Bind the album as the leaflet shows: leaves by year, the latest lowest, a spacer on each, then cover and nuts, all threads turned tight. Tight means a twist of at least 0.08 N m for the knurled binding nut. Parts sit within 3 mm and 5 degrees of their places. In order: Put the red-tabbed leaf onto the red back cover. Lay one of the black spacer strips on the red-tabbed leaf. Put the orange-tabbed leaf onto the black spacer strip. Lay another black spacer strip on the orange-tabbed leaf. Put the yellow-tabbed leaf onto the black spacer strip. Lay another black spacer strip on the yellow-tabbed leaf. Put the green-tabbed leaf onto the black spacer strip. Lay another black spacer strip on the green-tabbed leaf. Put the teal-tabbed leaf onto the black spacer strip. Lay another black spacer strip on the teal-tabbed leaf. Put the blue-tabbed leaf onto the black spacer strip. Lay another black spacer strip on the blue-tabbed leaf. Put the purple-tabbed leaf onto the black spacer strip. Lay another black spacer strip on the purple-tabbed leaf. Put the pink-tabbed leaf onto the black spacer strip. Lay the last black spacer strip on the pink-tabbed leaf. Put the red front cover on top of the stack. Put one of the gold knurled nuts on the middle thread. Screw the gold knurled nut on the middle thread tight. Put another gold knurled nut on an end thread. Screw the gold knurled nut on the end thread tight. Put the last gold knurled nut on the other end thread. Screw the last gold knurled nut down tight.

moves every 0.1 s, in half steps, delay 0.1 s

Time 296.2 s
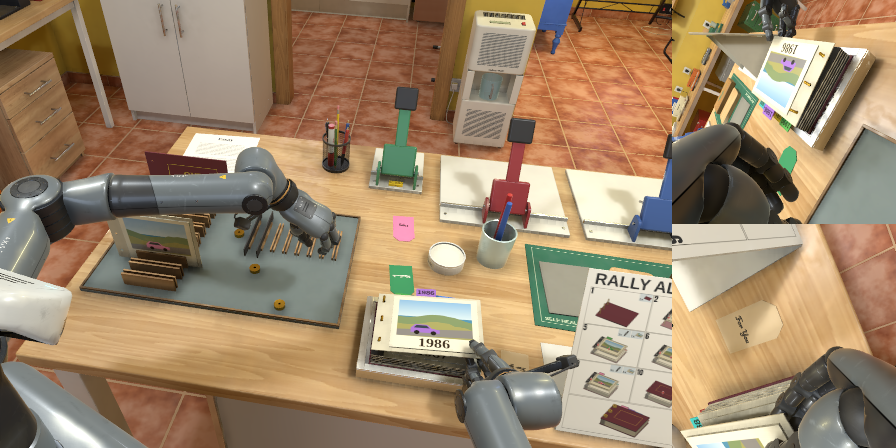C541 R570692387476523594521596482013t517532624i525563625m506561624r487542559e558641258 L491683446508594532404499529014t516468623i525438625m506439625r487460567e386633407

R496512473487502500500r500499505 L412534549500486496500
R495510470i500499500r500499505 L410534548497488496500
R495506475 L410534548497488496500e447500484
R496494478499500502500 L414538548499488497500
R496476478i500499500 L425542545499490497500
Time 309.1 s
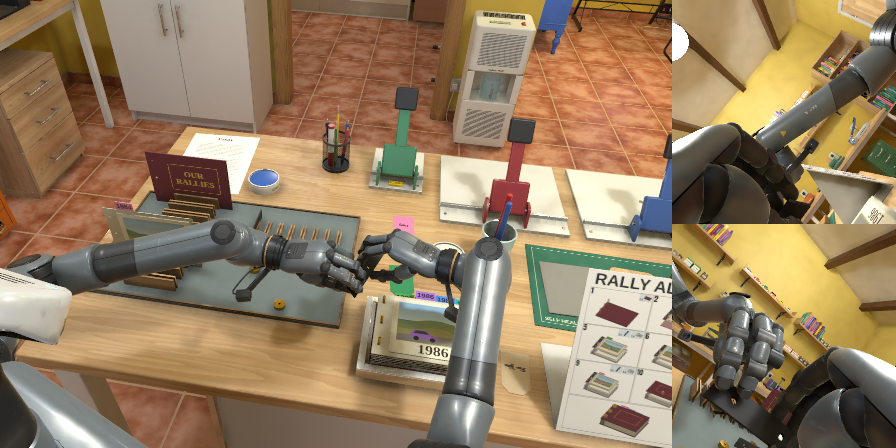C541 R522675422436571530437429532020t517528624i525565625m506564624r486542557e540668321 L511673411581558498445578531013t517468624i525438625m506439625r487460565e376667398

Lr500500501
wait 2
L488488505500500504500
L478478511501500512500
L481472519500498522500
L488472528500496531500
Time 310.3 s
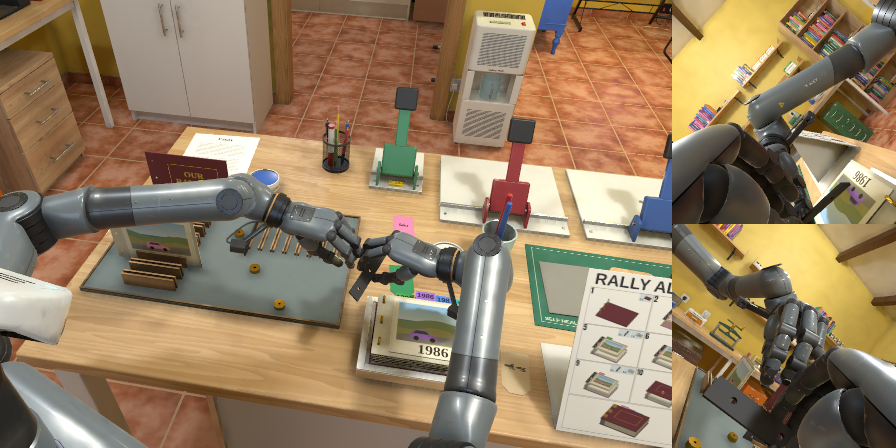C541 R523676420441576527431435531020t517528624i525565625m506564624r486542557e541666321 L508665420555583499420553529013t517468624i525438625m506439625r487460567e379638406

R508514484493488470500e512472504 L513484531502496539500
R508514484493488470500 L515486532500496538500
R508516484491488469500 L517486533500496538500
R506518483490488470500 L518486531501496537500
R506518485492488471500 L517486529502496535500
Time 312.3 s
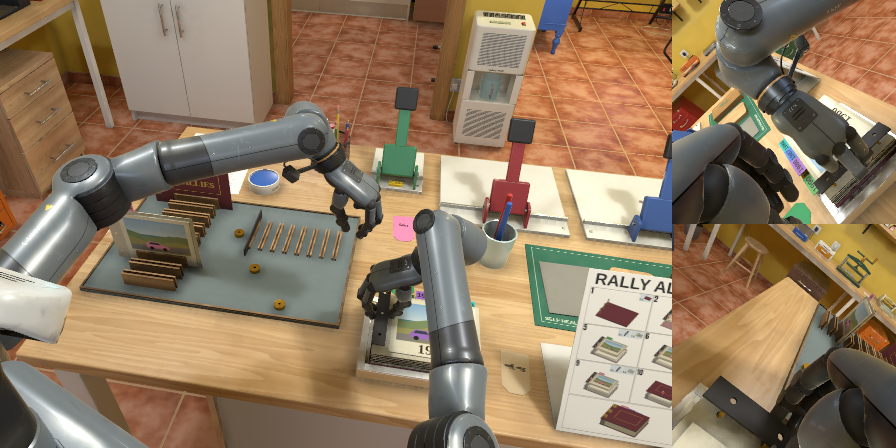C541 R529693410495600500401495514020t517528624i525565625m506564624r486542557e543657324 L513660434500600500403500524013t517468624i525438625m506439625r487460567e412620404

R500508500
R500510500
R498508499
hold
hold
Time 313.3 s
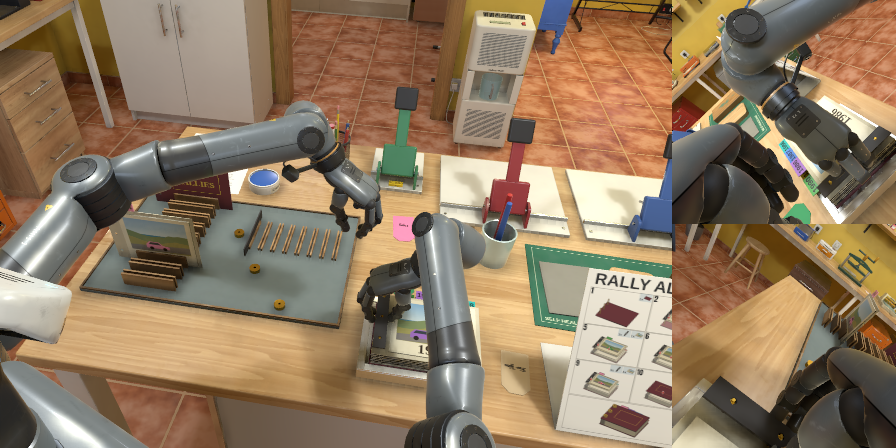C541 R529696410495600500401495514020t516528624i525565625m506565625r486542557e542658325 L512660434500600500403501524013t517468624i525438625m506439625r487460567e412621404

Rt500502500i500499500m500499500 L437500513489484490500e418502512
Rt500499500i500501500m500501500 L413498516486478484500e387500509
Rt500498500i500501500 L395498516482472482500
Rt500498500i500502500m500502500 L391498516482470482500
R501498498t500497500i500502500m500502500 L389498515484470483500
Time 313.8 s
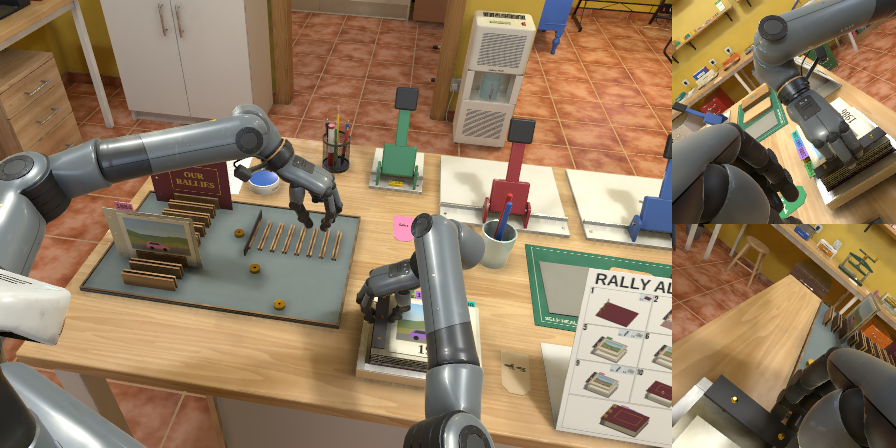C541 R529696410495600500401496513022t516527623i525566625m506566625r486542557e542658325 L492659437514599490401514503013t517468624i525438625m506439625r487460567e387621406

R504490497499504502500t500494500i501505500m500506500r500499501 L388498512483470485500
R509478496495514504500t500493500i501506500m500506500r500499505 L387498509485468486500e387486449
R514470491494522508500t500496500r500498506 L388496508487468486500e395476437
R519472489493528510500i500502500r500499506 L388496503488468489500
R521480490490532511500t501500500r500499505e518498473 L389496501488468492500
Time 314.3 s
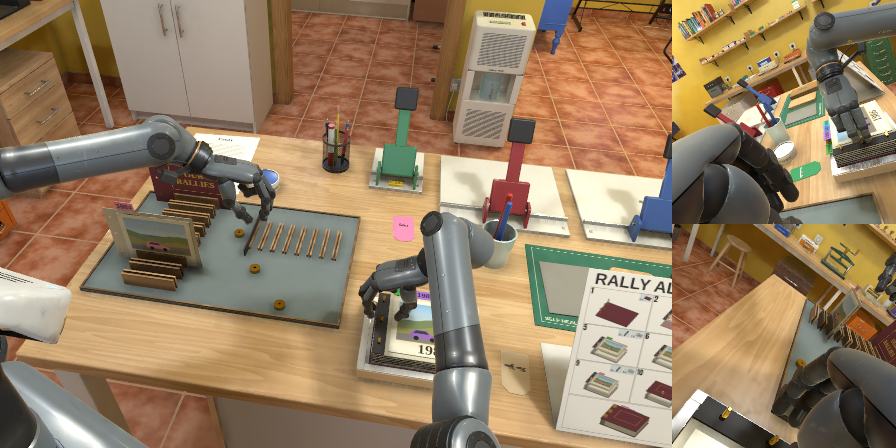C541 R531692409491600497404492525036t516521623i526573625m506573625r487541562e544658323 L462658440531594485408526472013t517468624i525438625m506439625r487460567e355619394

R521486490490534511500e520500470 L389498501490466493500
R519488489490532511500r500500502 L389498501492466494500
R519488489492532512500 L392498501493464496500
R520490488492532512500 L397498503493464496500
R520492488490532511500 L405500505493464501500
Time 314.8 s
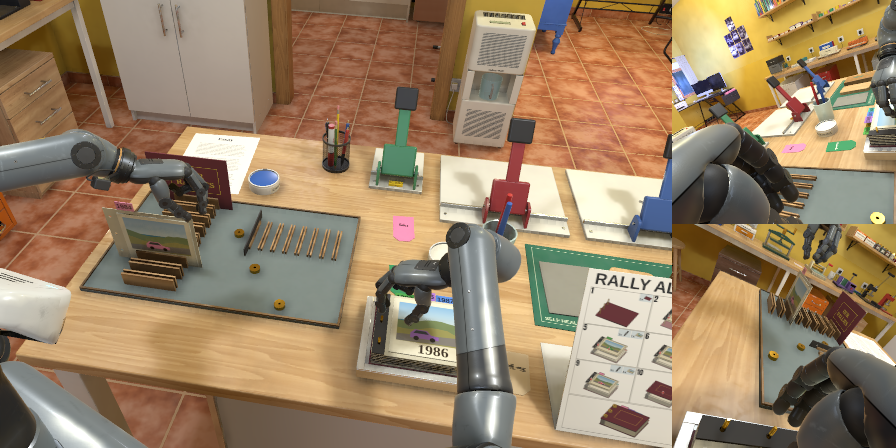C541 R536688406479598493417486555036t517521623i526573625m506573625r487540566e548658315 L432657440541591491424528441013t517468624i525438625m506439625r487460567e335611370

R521494490490532511500 L414502510495464504500
R521496490490532511500 L425502515496464507500
R521494490490534511500 L435504518495464511500
R519494489491532509500 L449506521497464514500
R520496488491532509500 L462506526498464517500
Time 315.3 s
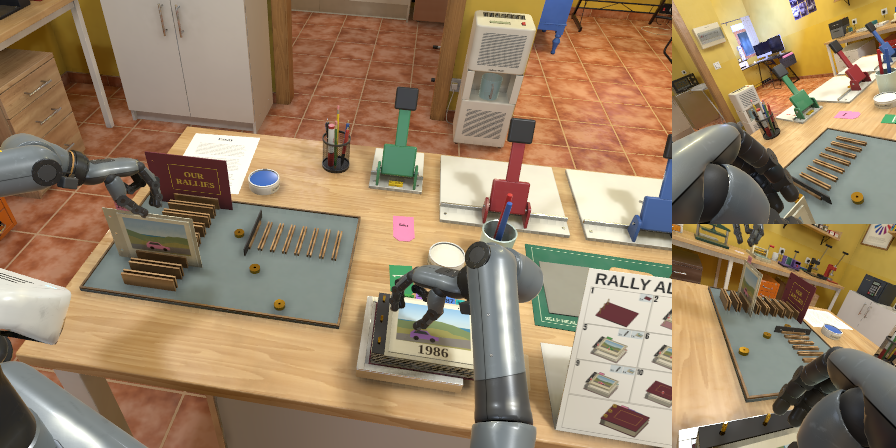C541 R541686403467594492440485578036t517521623i526573625m506573625r487540566e552661306 L411658444537593500447522418013t517468624i525438625m506439625r487460567e331604353

R520496488490532511500 L475508527499466520500
R519498489492532512500 L484510530498468521500
R519498489492534512500e512498459 L492512532497470523500
R517496489490534511500 L494514533499470524500
R518496487490532511500 L494518533500470522500
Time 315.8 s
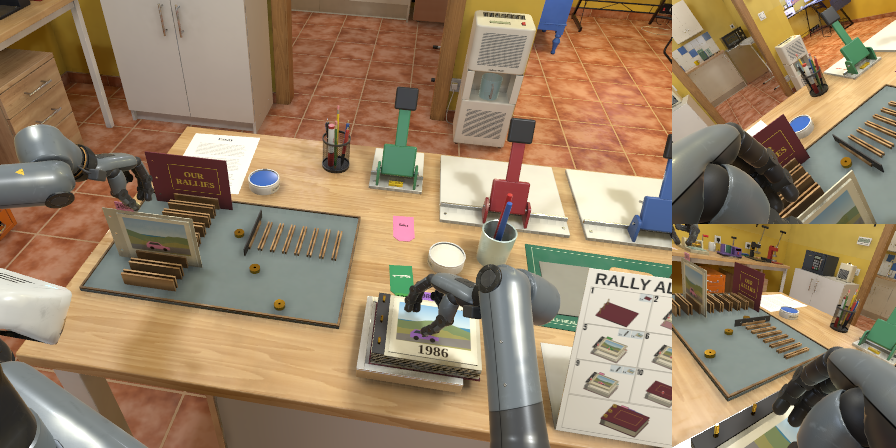C541 R546685400456590496468488594036t517521623i526573625m506573625r487540566e555662296 L405661452517598506470511405013t517468624i525438625m506439625r487460567e334600356

R520498488490532511500 L495522531499472520500
R520498488490532511500 L497526523500480513500
R517498489490532511500 L500524513500488509500
R518498487492532512500 L500516504
R518498487493530510500
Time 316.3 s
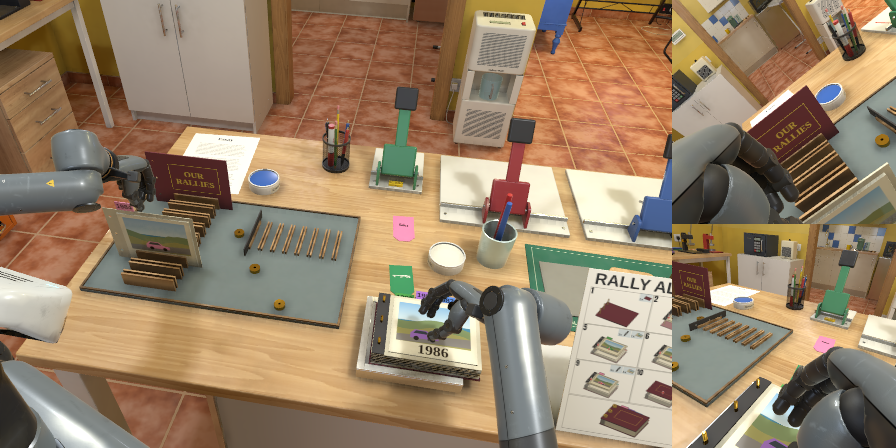C541 R551684397447585503499495600036t517521623i526573625m506573625r487540566e557661287 L404667458503600506487507401013t517468624i525438625m506439625r487460567e335609367

R514500491492524507500 L500500500502500501500
R510500494495516504500
hold
R501500498500502500500
R500500500
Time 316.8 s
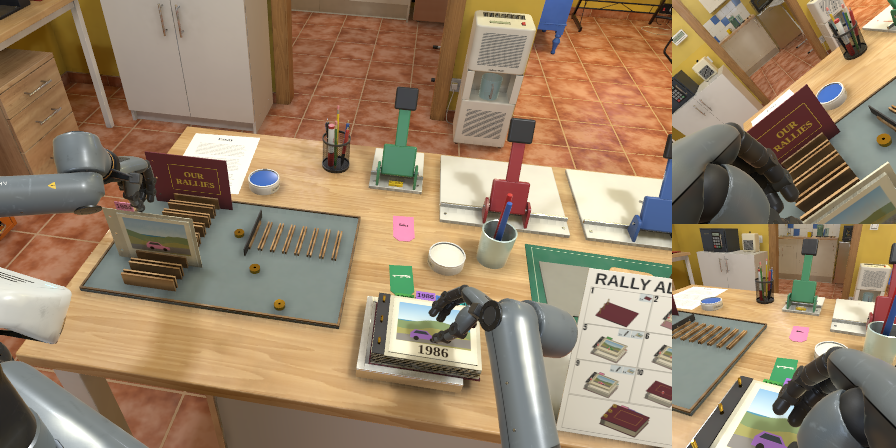C541 R553683396444582509515500599036t517521623i526573625m506573625r487540566e558660281 L404667458502600507488507401013t517468624i525438625m506439625r487460567e335609368

hold
hold
L500510500
L500522500
L499538502500502500500
L498546504
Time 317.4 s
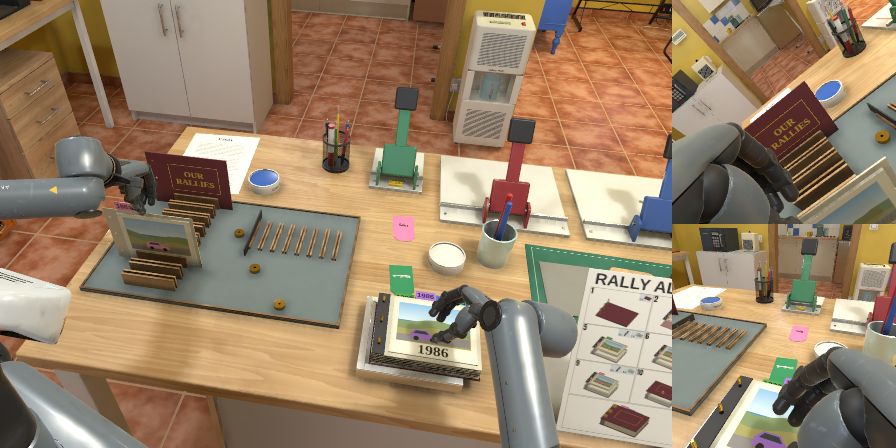C541 R553683396444582509515500599036t517521623i526573625m506573625r487540566e558660281 L404670458502600507487507401013t517468624i525438625m506439625r487460567e335610368

L499540502
L500528500
L500514500
hold
hold
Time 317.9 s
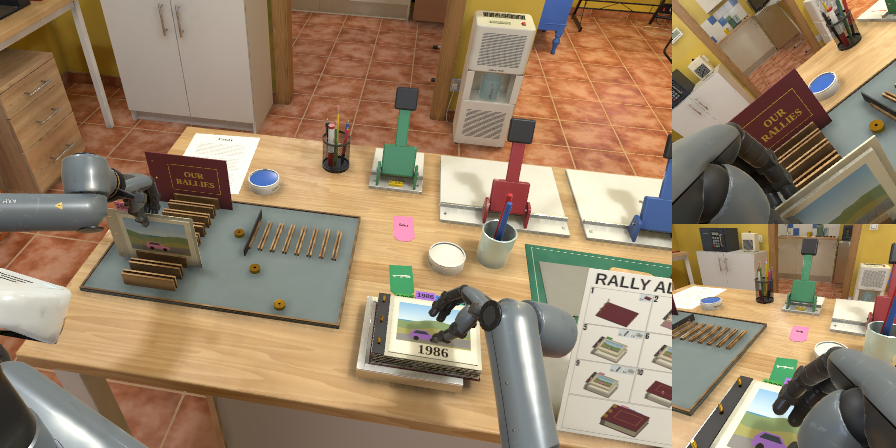C541 R553683396444582509515500599036t517521623i526573625m506573625r487540566e558660281 L404678459502600507487508401013t517468624i525438625m506439625r487460566e335613370

Lt500497500i500504500m500503500
Lt500495500i499506500m500505500
Li499506500m500505500
L500502500498500499500t500495500i499507500m500506500
Lt500496500i500501499m500500499
Lt500495500
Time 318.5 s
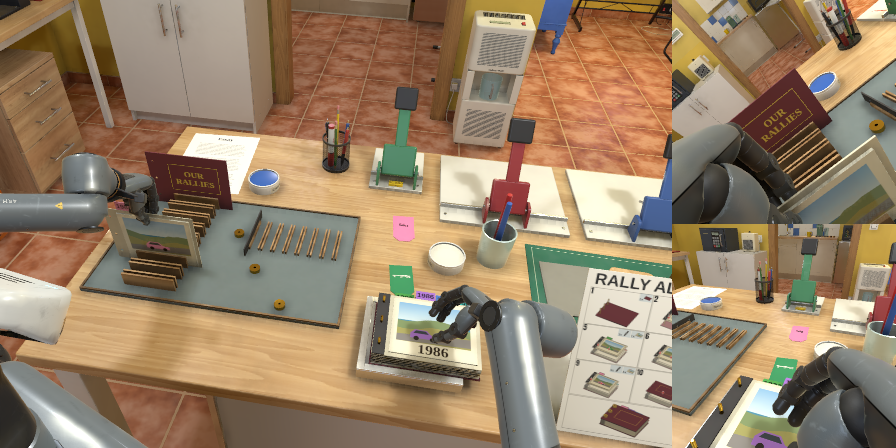C541 R554683396444582509515500599036t517521623i526573625m506573625r487540566e558660281 L404678459502600507487507401003t517463624i524443626m506443625r487460566e335613370

Lt501489496i499510497m500507497r500500499
Lt503478490i499517494m500514494r500500497
Lt505469484i498522491m500518491
Lr500500497
R498498499499500502500t500503500i500497500m500496500 Lr500500497
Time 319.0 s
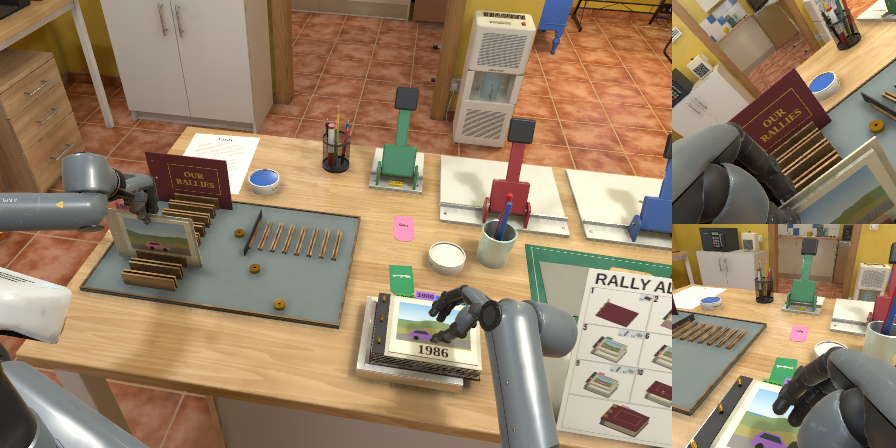C541 R554683396444582509515500599036t517521623i526573625m506573625r487540566e558660281 L404678459502600507487507401000t516461623i524446625m506445624r487460564e335613370

R500494500502500505500t500508500i499491500m500491500 L501496498r500500497
R504488500503502511500t500503500i500496500m500497499 L501488498m500515492r500500497
R509480500506502519500t500509498i500495499m500495498r500500499 L504468497
R512472499510504525500t500501500i500497500m500497500r500500501 L508444497r500499497
R513468497511504531500t500502500i500495500m500496500 L513424496
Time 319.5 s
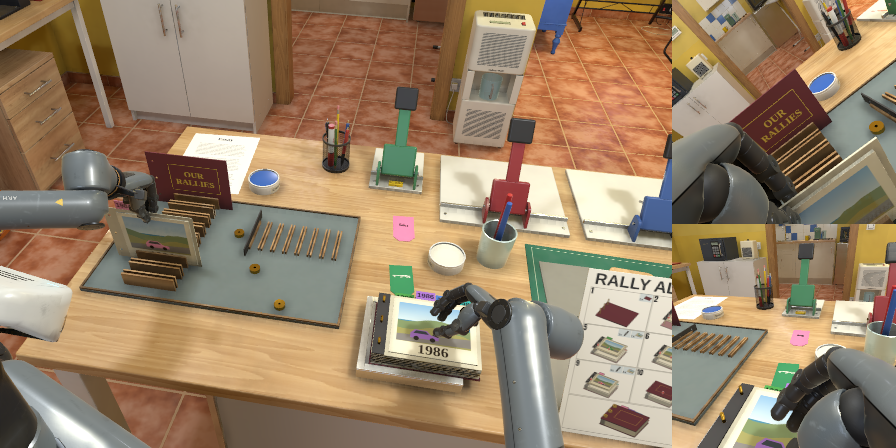C541 R554681396437577511516499599024t517527623i525567625m506567624r487540566e557661281 L404676459502600506487507401000t516461623i524446625m506445624r487460560e335612370

R513468500512502533500t500501501m500496501r500500501 L522412496
R513470500511502535500t500503501 L547418492500502500500t505469484r500499499
R514472498511502535500t500503500 L571434485501502498500
R517474498512502533500t501510498i500495499m500495498r500500498 L591460477500502496500
R515474497512502533500t500501500i500499500m500500499r500500499 L602486472501504494500
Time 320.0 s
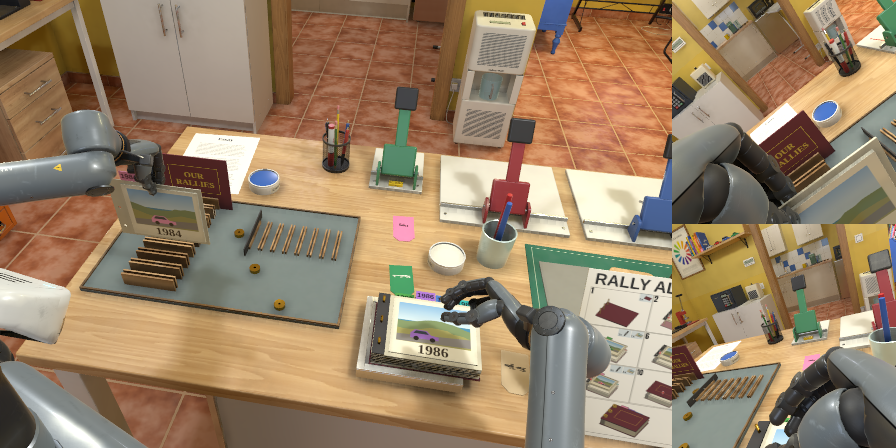C541 R557672396418553520520494598015t517530624i525562625m506562625r487540567e555666282 L414655457503600507486508401000t516461623i524446625m506445624r487458557e336614374

R516476495511500535500i500501500m500501500 L608504470503506495500
R519476494511500535500t499497501r500500501 L607510467504506493500
R520478492512498533500 L605510466504506488500
R522478491512498533500e494510512 L602508463503506486500e551538544
R525480490512498533500 L602504458503508481500e548534538
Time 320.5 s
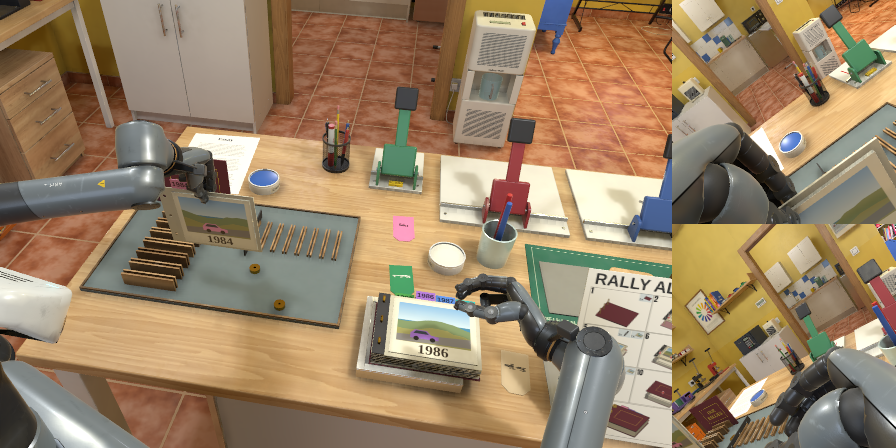C541 R561664395406522525523489597013t517532624i525562624m506561624r487540567e553671285 L442656449511599508482510402000t516461623i524446625m506445624r487458557e348630391

R526482489512498533500 L599500456503510477500e545532530
R529484488512496533500 L596496453503510472500e542536524
R531486487512494533500 L594494452504512471500e539532520
R529486488513494531500 L594492449503512468500
R522488489512496529500 L590488447504512466500
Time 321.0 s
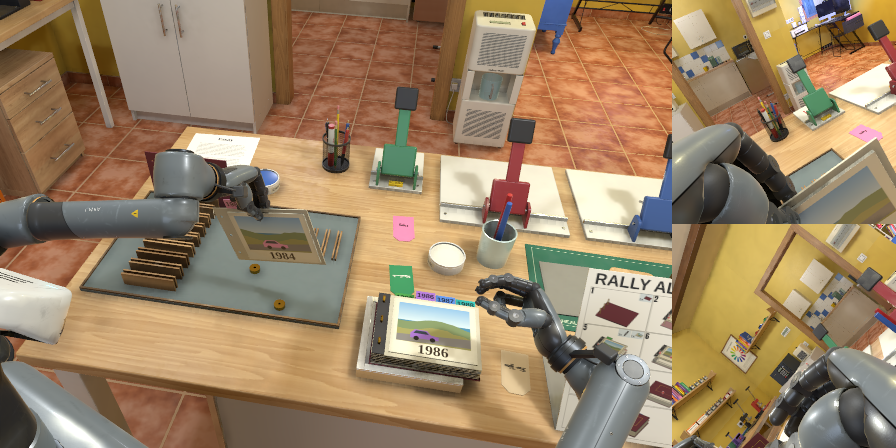C541 R569658392403489523524486596013t517532624i525562624m506561624r487540567e551673291 L470655437533594509477517404000t516461623i524446625m506445624r487458557e361639399

R508486493509498522500 L588486442503512463500
R495490497504498513500 L587484441502510465500
R492492498 L582480436501508467500
L578478432499504468500e562538507
R500500500 L572472425493498470500e572532505
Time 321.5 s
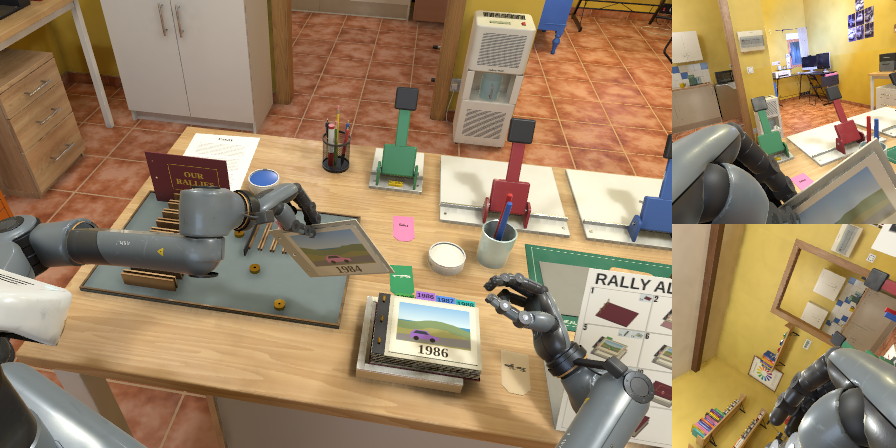C541 R571655390406471519524483596013t517532624i525562624m506561624r487540567e549676293 L495651422561579507475527407000t516461623i524446625m506445624r487458557e375651403

Re495504506 L566468419492492471500e583526504
L564474423492490476500e589520501
L564480432491492482500t506469484m500514493r500499499e592516496
L553490453495496488500e571508494
L540500475498498495500e545500496
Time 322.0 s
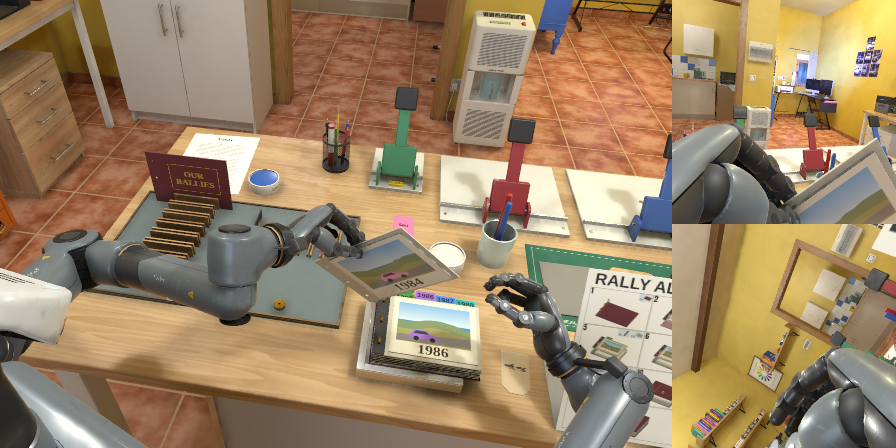C541 R571655390406471519524483596013t517532624i525562624m506561624r487540567e548676293 L514644403577564506487525404000t516461623i524446625m506445624r486458557e398658403

L517504493e522502496
L503500499e505502498
Le497498501
hold
R498500499
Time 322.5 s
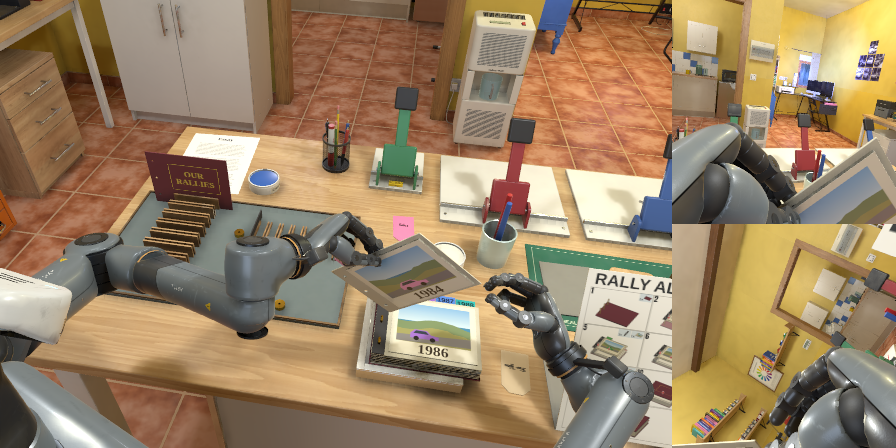C541 R571655390406471519524483596013t517532624i525562624m506561624r487540567e548676293 L519644400578562507489524404000t516461623i524446625m506445625r486457556e404658403

R491496500 L500500500
R477492502502502501500
R463490501501504503500
R456488502499504502500
R462488503
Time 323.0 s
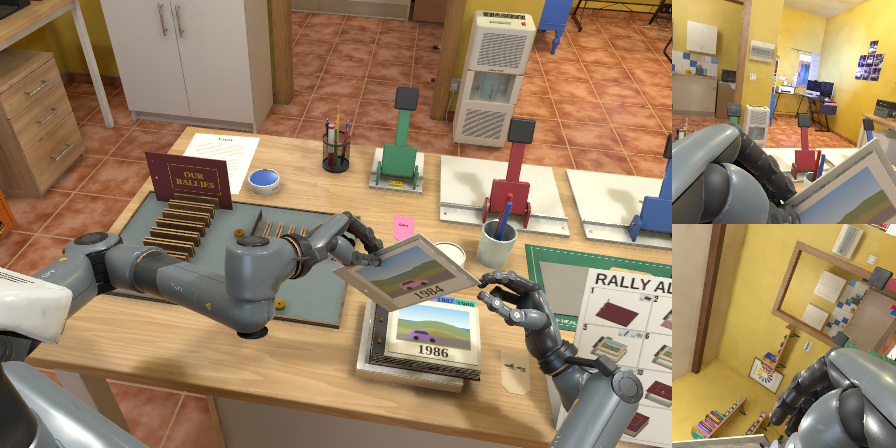C541 R566653390407470520526483595013t517532624i525562624m506561624r487540567e547680290 L519644400578562506489524404000t516461623i524446625m506445625r486457556e404658403

R471492503
R485496503 L500500500
hold
hold
Rt500504500i500498500m500498500
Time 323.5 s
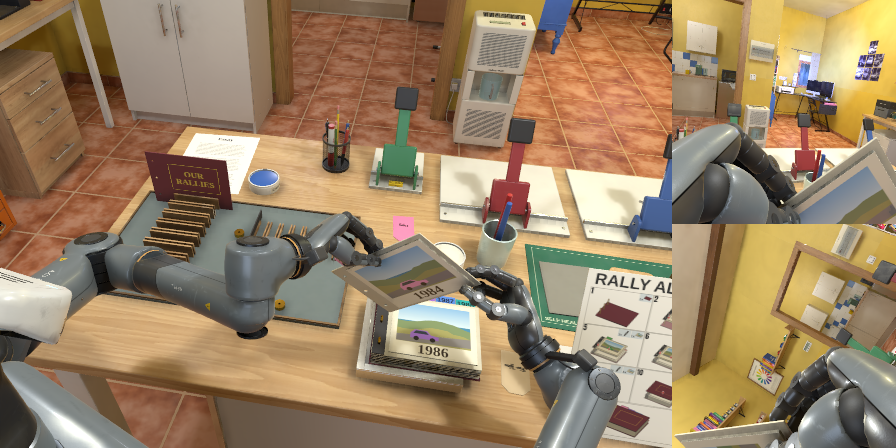C541 R560652391407470521527483595013t517532624i525562624m506561624r487540567e545682287 L519644400578562506489524404000t516461623i524446625m506445625r486457556e404658403

Rt500506500i500496500m500495500
Rt500506500i500496500
Rt500505500i500495500m500495500
Rt500502500i500495500m500495500
Rt500500499i500495500m500500499
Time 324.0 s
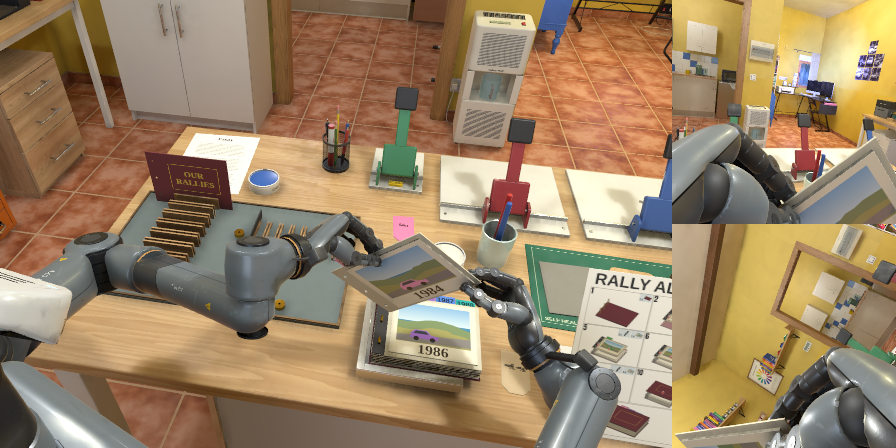C541 R560652391407470521527483595003t517537624i524557625m506556625r487540567e545682287 L519644400578562507489524404000t516461623i524446625m506445625r486457556e404658403

Rt501509497i500498499m500497498
R498500499t503522492i499493497m500492496r500500497
Rt504532485i499487494m500486493
Rt505533484i499484493m500484492r500500497
Ri499484492r500500497 Lt505476489i499515494m500511495
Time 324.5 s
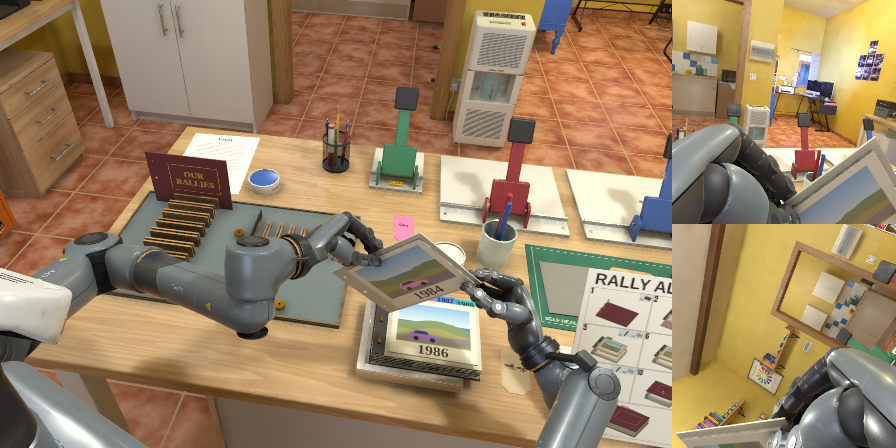C541 R560652391407470521527483595000t516540623i524556625m506556624r487540564e545682287 L519644400578562507489524404000t516461623i524446625m506445625r486457556e404658403

Rr500500497 Lt502491497i500505498m500504498
Rr500500497 Lt500501500i500499500m500499500
Rr500500497 Lt500501500i500499500
Lt500501500i500499500m500498500
Rr500501497 Lt500501500i500498500m500498500
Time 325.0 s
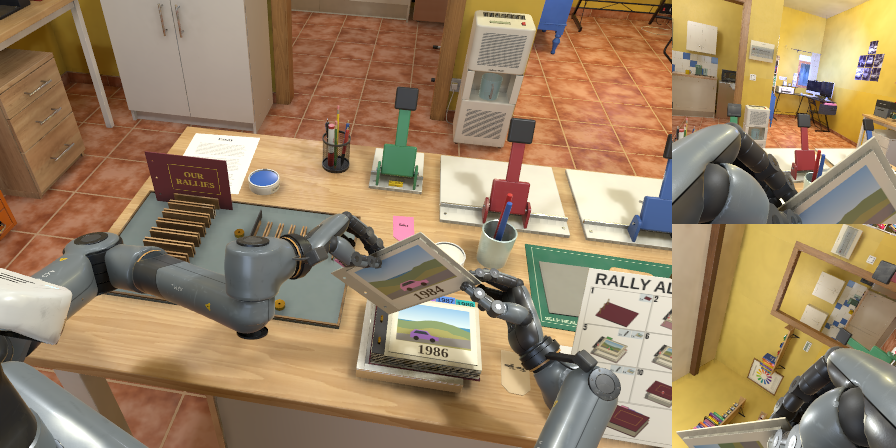C541 R560652391407471521527483595000t516540623i524556624m506555624r487540560e545682287 L519644400578562507489524404003t516463624i524443626m506444625r486457556e404658403

Lt500505500i501491500m500494500r500501502
Lt500506500i501494499m500495500r500501505
Rr500501499 Lt500504500i500497499m500497500r500501505
Lt500501500r500501505
L498498499i500501500r500501505
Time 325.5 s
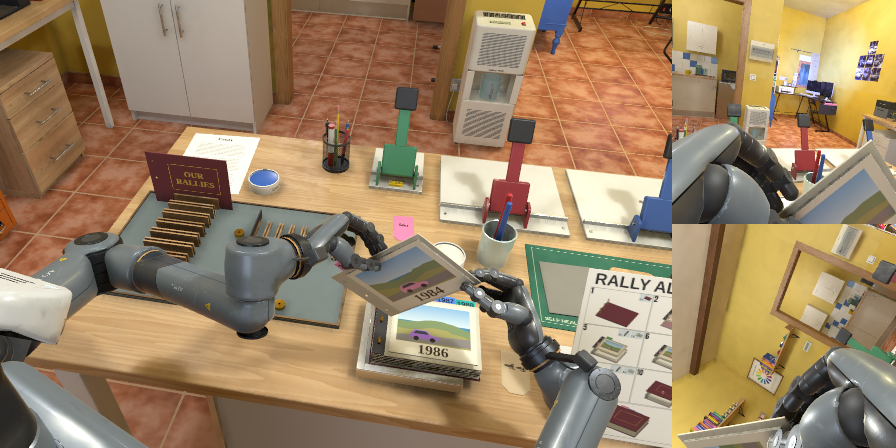C541 R560652391407471521527483595000t516540623i524556624m506555624r487542557e545682287 L519644400578562507489524404014t516469624i525437625m506438625r487458561e404658403

L487490500502502501500r500501505
L477482502503504504500
L473478504506514510500
R500500500 L478480509510522516500
R506504496496502503500 L488486510512526520500
